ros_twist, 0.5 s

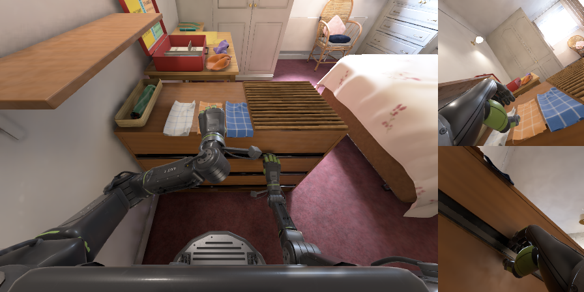R 559 -252 491, 94 0 -33, 33 0 94, 23, tips 15 29 124, 21 67 126, 4 67 126, -12 66 121, -28 68 109. L 489 0 815, 72 -3 -69, -69 -6 -72, 29, tips 15 -25 124, 21 -69 125, 4 -69 125, -13 -70 122, -27 -71 109. Base. Head 0 50. Camera 97 0 1154, 64 0 -77, 0 -100 0

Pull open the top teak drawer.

right_twist: {linear: {x: 0.003, y: 0.000, z: -0.006}, angular: {x: 0.00, y: 0.00, z: 0.00}}
right_gripper: {position: 0.019}
right_thumb: {thumb_x: 0.000, thumb_y: 0.000, thumb_z: 0.000}
right_index: {index_x: 0.000, index_y: -0.006, index_z: -0.001}
right_middle: {middle_x: 0.000, middle_y: -0.007, middle_z: -0.001}
right_ring: {ring_x: 0.000, ring_y: 0.000, ring_z: 0.000}
right_little: {little_x: 0.000, little_y: 0.000, little_z: 0.000}
left_twist: {linear: {x: -0.002, y: 0.001, z: 0.001}, angular: {x: 0.00, y: 0.00, z: 0.00}}
left_gripper: {position: 0.029}
left_thumb: {thumb_x: 0.000, thumb_y: 0.000, thumb_z: 0.000}
left_index: {index_x: 0.000, index_y: 0.000, index_z: 0.000}
left_middle: {middle_x: 0.000, middle_y: 0.000, middle_z: 0.000}
left_ring: {ring_x: 0.000, ring_y: 0.000, ring_z: 0.000}
left_little: {little_x: 0.000, little_y: 0.000, little_z: 0.000}
cmd_vel: {linear: {x: 0.000, y: 0.000}, angular: {z: 0.000}}
head: {pan: 0.00, tilt: 0.00}
